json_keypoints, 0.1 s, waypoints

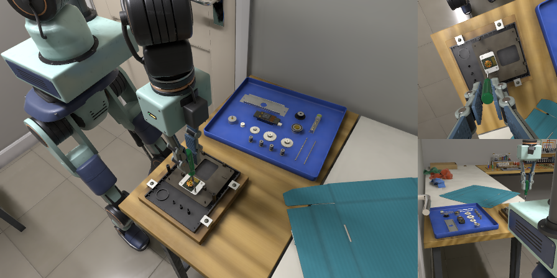R 472 -102 161, 0 0 -100, 16 99 0, 16. Base. Camera 701 -335 585, -39 52 -75, 84 54 -6
{"arm": {"points": [472.1, -101.7, 280.8, 469.4, -119.7, 160.8, 475.0, -84.1, 160.7]}, "base": [0.0, 0.0, 0.000]}

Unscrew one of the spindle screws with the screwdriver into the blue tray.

{"arm": {"points": [471.8, -101.9, 281.2, 470.2, -111.9, 161.2, 473.3, -92.2, 161.1]}, "base": [0.5, 0.7, 0.000]}
